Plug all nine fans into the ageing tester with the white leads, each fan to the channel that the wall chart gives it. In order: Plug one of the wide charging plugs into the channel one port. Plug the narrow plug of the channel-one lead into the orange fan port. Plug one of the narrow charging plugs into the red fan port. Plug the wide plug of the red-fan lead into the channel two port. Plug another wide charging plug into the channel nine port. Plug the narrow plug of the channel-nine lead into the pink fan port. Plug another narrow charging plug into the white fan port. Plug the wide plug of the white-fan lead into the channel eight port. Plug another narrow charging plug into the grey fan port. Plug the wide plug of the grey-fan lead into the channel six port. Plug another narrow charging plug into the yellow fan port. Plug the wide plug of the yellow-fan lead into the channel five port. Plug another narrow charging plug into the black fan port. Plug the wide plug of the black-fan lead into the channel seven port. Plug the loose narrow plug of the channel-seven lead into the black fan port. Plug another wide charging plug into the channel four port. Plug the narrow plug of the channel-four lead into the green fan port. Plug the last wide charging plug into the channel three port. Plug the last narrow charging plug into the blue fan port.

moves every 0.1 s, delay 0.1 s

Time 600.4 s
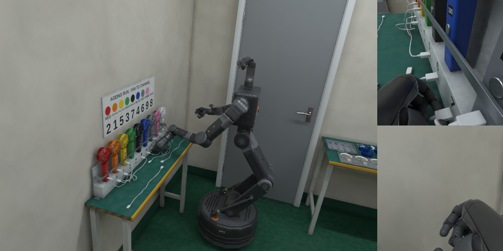C522 R534716834426566490459466584009t517530606i518564608m507543574r490541566l478539559e644686861 L450750722444580519530499596002t517466606i519441608m507456563r490458556l478458551e542704684

hold
hold
Rt500497500i500503499 Li504519488m500499500r500499499
Rt500496500i500504499 Lt502486493i503514491m500500502r500500501l500501501
Lt501497498i501502497m500500506r500501506l501503503
Lt500505502i499494500m500502508l501502507
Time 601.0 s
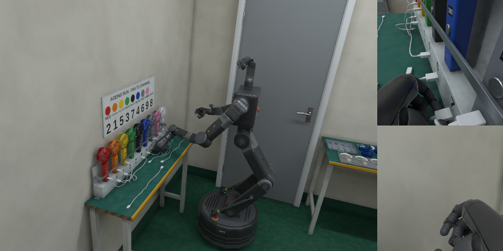C522 R533716834426566490459466584012t517528606i518566607m507543574r490541566l478539559e644686861 L450750722444580519530499596003t517466606i518441608m507455563r490458556l478459551e542704684

Lt500507501i499493500m500501508r500501507
Lt500507500i499493500m500500506r500501505l500500504
Lt500503500i500497500
Ll500500502
L501499498t500499500i500501500
